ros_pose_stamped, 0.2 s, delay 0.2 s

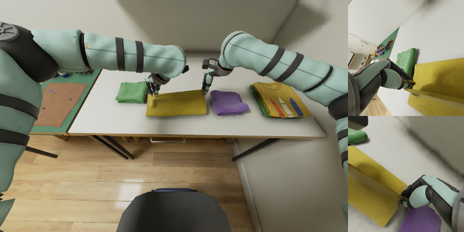R 581 -132 861, -33 17 -93, 94 3 -33, 0, tips 11 30 105, 18 39 105, 3 39 106. L 564 83 857, -14 5 -99, -62 -78 4, 0, tips 9 -33 106, 18 -42 106, 8 -46 107. Base. Head 0 41. Camera 220 -1 1226, 54 0 -84, 0 -100 0
right_pose: {position: {x: 0.5811, y: -0.1318, z: 0.8607}, orientation: {x: -0.695, y: -0.694, z: 0.059, w: 0.179}}
right_gripper: {position: 0.0000}
right_thumb: {thumb_x: 0.0106, thumb_y: 0.0302, thumb_z: 0.1050}
right_index: {index_x: 0.0182, index_y: 0.0391, index_z: 0.1045}
right_middle: {middle_x: 0.0032, middle_y: 0.0394, middle_z: 0.1057}
left_pose: {position: {x: 0.5640, y: 0.0826, z: 0.8567}, orientation: {x: -0.941, y: 0.330, z: 0.073, w: 0.002}}
left_gripper: {position: 0.0000}
left_thumb: {thumb_x: 0.0091, thumb_y: -0.0334, thumb_z: 0.1056}
left_index: {index_x: 0.0183, index_y: -0.0424, index_z: 0.1056}
left_middle: {middle_x: 0.0079, middle_y: -0.0457, middle_z: 0.1070}
base: {forward: 0.0000, left: 0.0000, turn_left: 0.000}
head: {pan: 0.001, tilt: 0.722}

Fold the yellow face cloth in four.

right_pose: {position: {x: 0.6090, y: -0.1325, z: 0.8358}, orientation: {x: -0.688, y: -0.690, z: 0.072, w: 0.212}}
right_gripper: {position: 0.0002}
right_thumb: {thumb_x: 0.0158, thumb_y: 0.0602, thumb_z: 0.0906}
right_index: {index_x: 0.0154, index_y: 0.0218, index_z: 0.0953}
right_middle: {middle_x: 0.0040, middle_y: 0.0300, middle_z: 0.0998}
left_pose: {position: {x: 0.5903, y: 0.0832, z: 0.8355}, orientation: {x: -0.965, y: 0.246, z: 0.087, w: 0.002}}
left_thumb: {thumb_x: 0.0158, thumb_y: -0.0656, thumb_z: 0.0902}
left_index: {index_x: 0.0157, index_y: -0.0230, index_z: 0.0958}
left_middle: {middle_x: 0.0045, middle_y: -0.0333, middle_z: 0.1004}
base: {forward: -0.0002, left: 0.0000, turn_left: 0.000}
head: {pan: 0.000, tilt: 0.722}
